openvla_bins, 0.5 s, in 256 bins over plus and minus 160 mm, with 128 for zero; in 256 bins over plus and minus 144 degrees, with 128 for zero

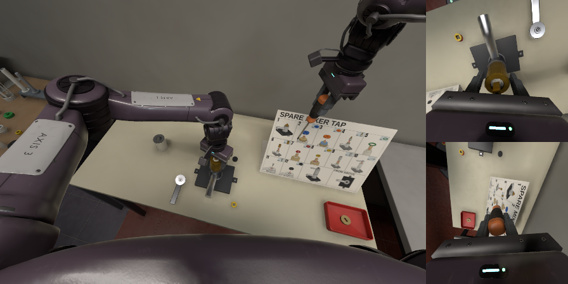R 321 -105 502, 0 57 82, -3 -82 57, 29. L 12 79 669, 0 57 82, -83 -46 32, 58. Base. Head 0 55. Camera 736, 0 -57 -82

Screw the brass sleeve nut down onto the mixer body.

128 128 128 128 128 128 0 128 128 128 128 128 128 84 128 128 128 128 128
